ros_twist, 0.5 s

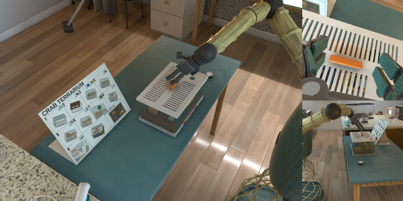R 735 -69 238, 61 -2 -79, -3 -100 1, 94. Base. Camera 303 890 1102, 36 -61 -71, -86 -51 0

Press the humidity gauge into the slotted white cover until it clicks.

twist: {linear: {x: -0.051, y: -0.204, z: 0.021}, angular: {x: 0.01, y: 0.03, z: 0.04}}
gripper: {position: 0.082}
cmd_vel: {linear: {x: 0.000, y: 0.000}, angular: {z: 0.000}}
